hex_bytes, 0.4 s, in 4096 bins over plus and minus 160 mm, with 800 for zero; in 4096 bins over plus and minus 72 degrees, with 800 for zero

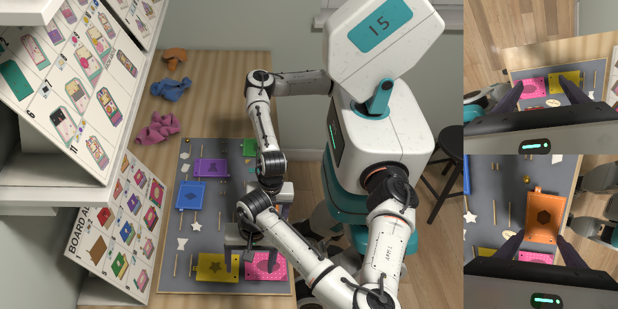R 110 998 701, 0 100 0, 100 0 -2, 87. L 53 941 522, 0 100 0, -100 0 1, 95. Base. Camera 1863, 0 71 70, 100 -1 0

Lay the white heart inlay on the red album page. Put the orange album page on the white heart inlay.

7FE80C857800800800680800800800800800800416800800800
